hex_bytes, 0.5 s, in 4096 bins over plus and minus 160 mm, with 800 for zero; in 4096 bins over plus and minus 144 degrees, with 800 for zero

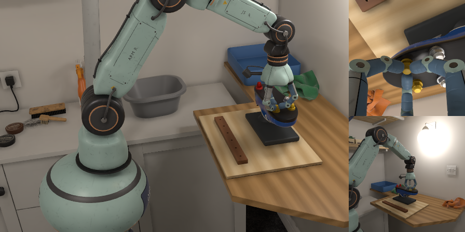R 268 640 1234, 0 100 0, 69 0 73, 11, tips 0 -13 132, 11 7 132, -12 7 132. Base. Camera 1690, -3 46 89, 100 7 0

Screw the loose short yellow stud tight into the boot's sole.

7FE8008027FF7FEB7CFFF800800800800800800800800800800800800
